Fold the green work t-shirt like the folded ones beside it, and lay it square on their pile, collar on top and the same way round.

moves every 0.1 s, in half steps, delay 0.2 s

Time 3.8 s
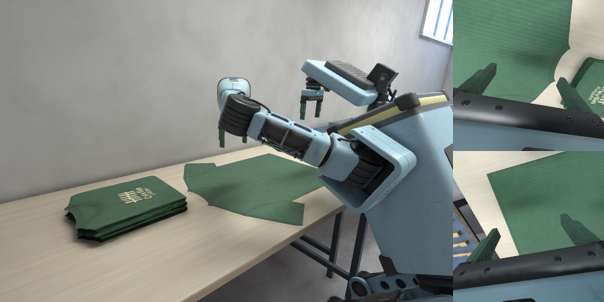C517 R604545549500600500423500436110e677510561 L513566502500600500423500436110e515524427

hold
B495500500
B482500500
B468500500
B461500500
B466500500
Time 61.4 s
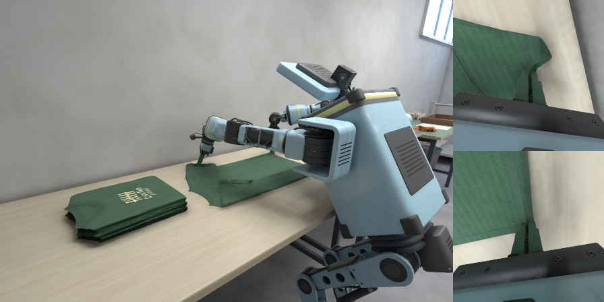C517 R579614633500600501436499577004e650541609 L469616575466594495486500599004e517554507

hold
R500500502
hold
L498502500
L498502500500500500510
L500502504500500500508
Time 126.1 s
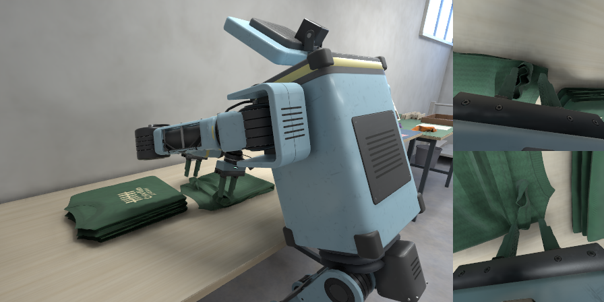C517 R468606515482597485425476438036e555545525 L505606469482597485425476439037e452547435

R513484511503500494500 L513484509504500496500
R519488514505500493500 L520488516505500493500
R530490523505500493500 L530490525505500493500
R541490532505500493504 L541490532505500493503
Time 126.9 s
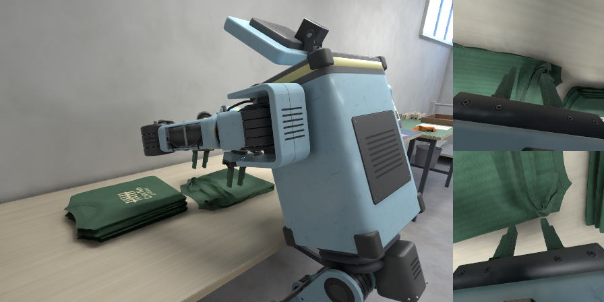C517 R478599523489599491424486437043e561541534 L515599477489599491423486437043e456546442

R556502547503500494500 L560500547505500493500e541502551
R558504545504500496500 L558502547504500496500
R560508547504500496500 L558506547504500496500
R559510549504500496500 L558512547504500496500
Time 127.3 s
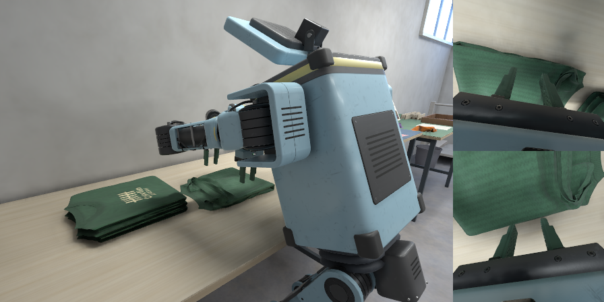C517 R490599533495600496423493437043e570540544 L528599487495600495423494437043e464548453

R554514545502500496500 L554514545504500496500
R550514540502500496500 L550514540504500498500
R541516532502500496500 L543514532504500498500
R533516527502500496500 L535516527504500496500
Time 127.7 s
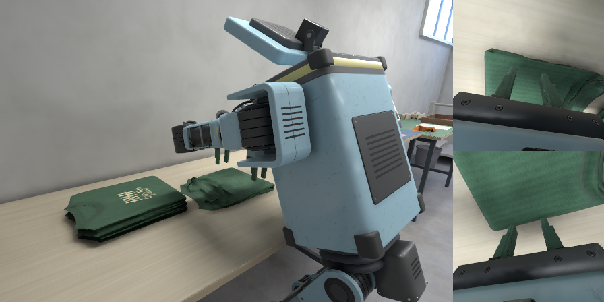C517 R503601544497600498423497437043e581541551 L541601498498600498423497437043e475550463

R526518520502500498500 L524518520
R520518516 L517518515
R513520511 L515518513502500500500
R511518507 L511518509
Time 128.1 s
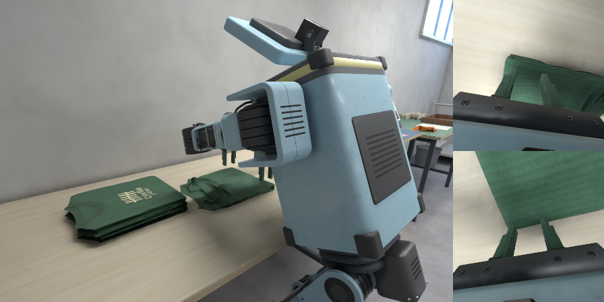C517 R511605550500600499423500436043e588542554 L548604504500600499423500437043e482553467

R506512503 L504512504
hold
hold
hold
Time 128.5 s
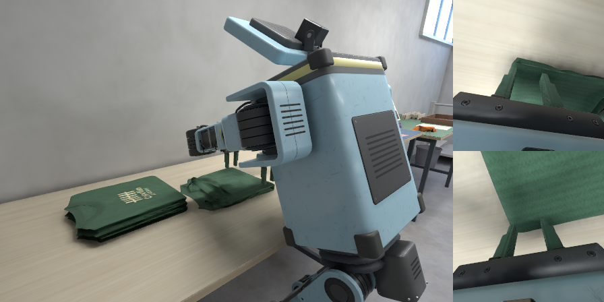C517 R513608552500600500423500437043e590544555 L551608506500600500423500437043e485554468

R500506500 L498506502
R500512502500500500503 L498514502500500500503e500498500
R502518500 L496520504
R502520500 L494520505
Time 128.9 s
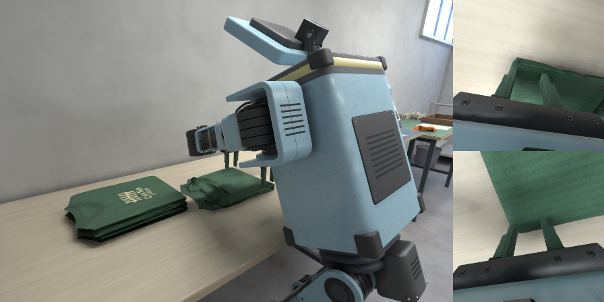C517 R513609552500600500423500437043e590544555 L551609506500600500423500437043e484554468

R502520500 L496520502
R502514500 L498516502
R502508500 L498510502
hold
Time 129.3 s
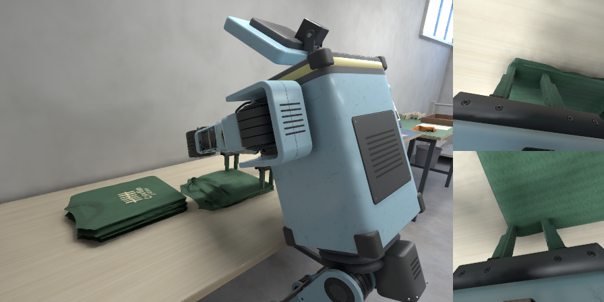C517 R514613552500600500423500437046e590546555 L550613507500600500423500437046e484555467

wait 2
R500502502
R500504502 L500504500
R500508500
R500508498 L500506500
